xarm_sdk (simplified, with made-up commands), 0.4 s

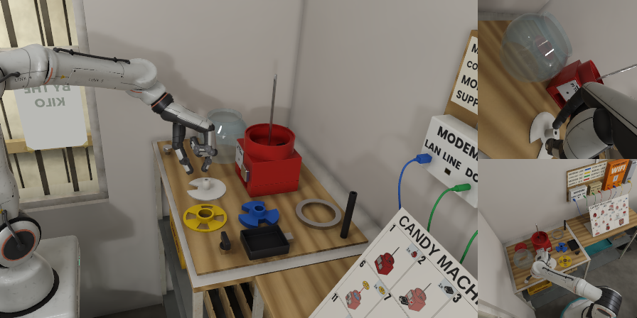R 533 166 71, 1 -37 -93, 100 0 1, 9, tips 21 45 176, 23 88 178, 8 62 106, -14 57 94, -30 56 84. Base. Camera 312 -829 701, 28 81 -51, 95 -30 5
arm.set_servo_cartesian([532.9, 166.5, 70.6, 179.3, 21.8, 89.8])
arm.set_gripper_position(55)
arm.move_thumb(21.2, 45.3, 176.3)
arm.move_index(22.8, 88.4, 177.8)
arm.move_middle(7.7, 62.5, 106.0)
arm.move_ring(-13.8, 57.0, 93.6)
arm.move_little(-30.1, 55.6, 84.4)
base.move(0.0, 0.0, 0.0)

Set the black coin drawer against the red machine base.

arm.set_servo_cartesian([551.5, 121.7, 85.1, 179.6, 21.8, 89.8])
arm.set_gripper_position(125)
arm.move_thumb(21.1, 37.5, 176.2)
arm.move_index(22.1, 95.7, 177.8)
arm.move_middle(7.5, 62.1, 105.7)
arm.move_little(-29.7, 55.6, 84.6)
